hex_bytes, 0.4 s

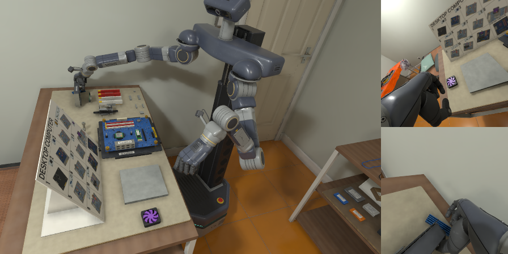R -601 766 1339, -8 99 -9, -72 0 70, 20, tips 17 22 106, 17 72 108, 7 43 74, -10 40 66, -21 39 59. L 71 615 587, 0 100 0, 83 0 56, 4, tips 18 -33 107, 18 -61 108, 6 -43 74, -10 -40 66, -21 -39 59. Base. Camera 797, 8 58 81, 99 -14 0

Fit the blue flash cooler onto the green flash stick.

8118098BF8128197C7CA1800800800800800800800800800800800800800800800800800800800800800F6D800800800800800800800800800800800800800800800800800800
